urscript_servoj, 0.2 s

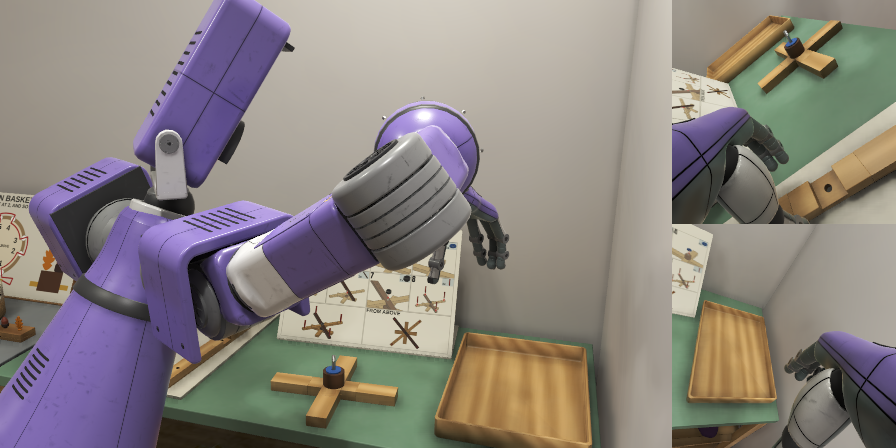R joints 30 118 19 130 100 -63 50, 404 -267 381, 0 0 -100, 100 0 0, 96, tips 15 -12 123, 21 106 124, 4 106 125, -13 107 122. L joints 46 75 -31 77 115 -68 -80, 430 443 65, 0 0 -100, -44 90 0, 58, tips 15 -10 125, 21 -83 125, 4 -83 125, -12 -84 122. Torso joints 441. Base. Camera -340 -862 699, 62 74 -26, 76 -65 0
servoj([0.5316, 2.0678, 0.3241, 2.2722, 1.7391, -1.0957, 0.8738]) # right
rq_move(0) # right
set_thumb([0.015, -0.012, 0.123]) # right
set_index([0.021, 0.106, 0.124]) # right
set_middle([0.004, 0.106, 0.125]) # right
set_ring([-0.013, 0.107, 0.122]) # right
servoj([0.7995, 1.3055, -0.5369, 1.3426, 2.0121, -1.1812, -1.3994]) # left
rq_move(101) # left
set_thumb([0.015, -0.010, 0.125]) # left
set_index([0.021, -0.083, 0.125]) # left
set_middle([0.004, -0.083, 0.125]) # left
set_ring([-0.012, -0.084, 0.122]) # left
set_torso([0.441])
set_base([0.000, 0.000, 0.0000])

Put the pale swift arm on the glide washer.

servoj([0.7939, 1.2899, -0.5413, 1.3311, 2.0032, -1.1723, -1.4090]) # left
rq_move(118) # left
set_thumb([0.015, -0.014, 0.125]) # left
set_index([0.021, -0.079, 0.125]) # left
set_middle([0.004, -0.079, 0.125]) # left
set_ring([-0.012, -0.080, 0.122]) # left
set_base([0.000, 0.000, -0.0001])
